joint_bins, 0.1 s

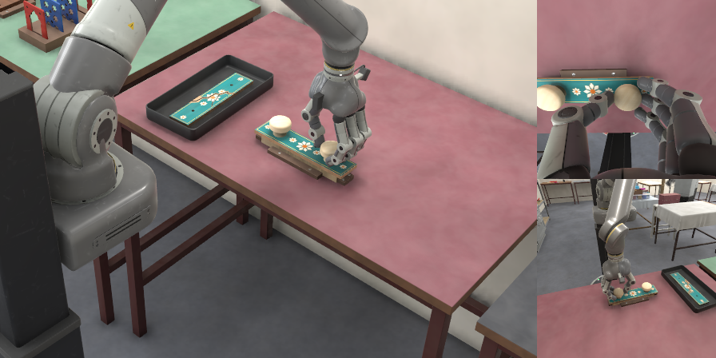R joints -18 53 -33 93 24 53 46, 647 -54 869, -1 0 -100, -2 -100 0, 42, tips 0 -32 176, 30 25 177, 0 34 178, -30 26 177. Torso joints 810. Base. Camera -556 -960 1988, 58 52 -63, 69 -73 3

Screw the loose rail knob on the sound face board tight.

122 133 118 128 137 134 163 46 128 128 128 128 128 128 128 128 128 128 128 128 128 128 128 128
